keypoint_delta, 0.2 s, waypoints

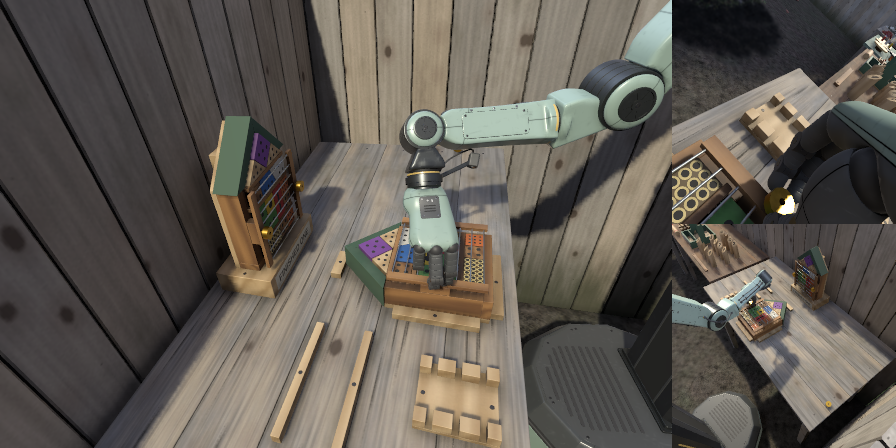R 140 525 531, 0 100 0, -4 0 -100, 18, tips 18 37 148, 30 75 149, 8 74 148, -14 51 67. Base. Camera 637, -6 59 80, 99 10 0

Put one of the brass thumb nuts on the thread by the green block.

R501501499506500484492500517t502511497i499495499m500497499r500499501 B500500500
